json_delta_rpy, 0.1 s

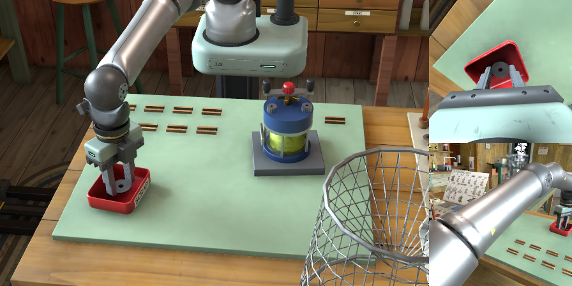R 747 -140 41, 0 0 -100, -85 53 0, 40. Base. Camera 1685 211 855, -79 -13 -59, -14 99 -3

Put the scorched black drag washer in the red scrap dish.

{"arm": {"position": {"x": 0.0, "y": -0.9, "z": -1.6}, "grip": 0.27}}
